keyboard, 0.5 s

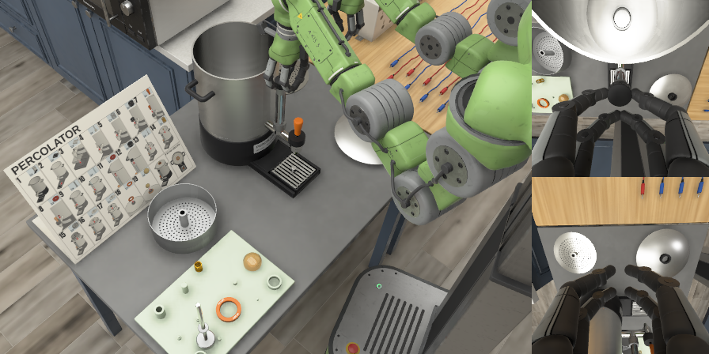R 217 986 1217, 0 100 0, 75 0 -67, 12, tips 19 -14 146, 18 14 147, -18 14 147, -18 -14 146. L 60 921 954, 0 100 0, 66 0 75, 28, tips 19 20 146, 18 -23 146, -18 -4 146, -18 6 145. Base. Camera 1256, 1 81 59, 100 -1 0

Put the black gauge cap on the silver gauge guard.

L> a3 f2 s3 e15 x15
